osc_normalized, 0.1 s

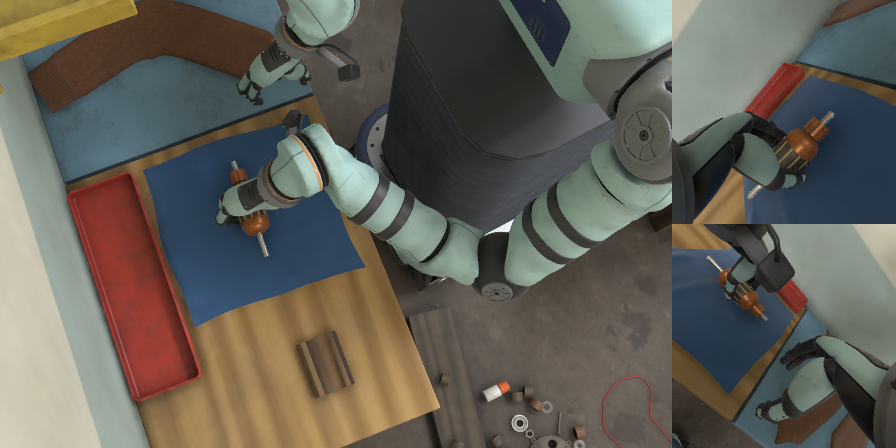R 374 -109 70, -12 2 -99, 98 -14 -12, 58, tips 13 4 104, 17 75 105, 4 75 105. L 493 18 31, 0 0 -100, -99 15 1, 34, tips 13 -15 105, 18 -61 105, 3 -61 105. Base. Camera 507 311 1174, -10 -18 -98, -88 47 0

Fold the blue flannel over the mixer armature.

[0.000, 0.000, 0.000, 0.000, 0.000, 0.000, -0.44, 0.000, 0.000, 0.000, 0.000, 0.000, 0.000, 0.000, 0.000, 0.000, 0.004, 0.005, -0.030, 0.000, 0.000, 0.000, 0.55, 0.000, 0.000, 0.000, 0.000, 0.000, 0.000, 0.000, 0.000, 0.000, 0.000, 0.000, 0.000]
